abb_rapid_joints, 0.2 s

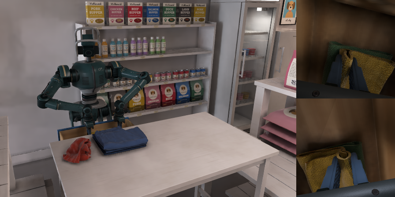R joints 68 37 -95 107 -109 79 -18, 382 -127 828, -6 1 -100, -100 1 6, 20. L joints 91 27 -124 104 -94 58 -13, 389 113 826, -6 0 -100, 100 -1 -6, 14. Torso joints 430. Base. Camera 2145 -553 1723, -84 44 -33, 46 89 1
T_ROB_R: MoveAbsJ [68.1,37.2,-95.2,106.5,-108.8,78.6,-17.8], vmax, fine, tool0;
T_ROB_R: g_MoveTo 19.8;
T_ROB_L: MoveAbsJ [90.8,27.0,-123.8,103.9,-94.5,58.4,-13.4], vmax, fine, tool0;
T_ROB_L: g_MoveTo 13.6;
Set_torso [429.7];
Set_base [0.0,0.0,0.0];

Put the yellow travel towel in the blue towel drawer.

T_ROB_R: MoveAbsJ [67.7,37.1,-95.2,105.9,-107.8,78.6,-18.4], vmax, fine, tool0;
T_ROB_R: g_MoveTo 26.4;
T_ROB_L: MoveAbsJ [90.3,26.7,-123.8,103.4,-93.7,58.8,-13.9], vmax, fine, tool0;
T_ROB_L: g_MoveTo 26.4;
Set_base [0.0,-0.1,0.0];
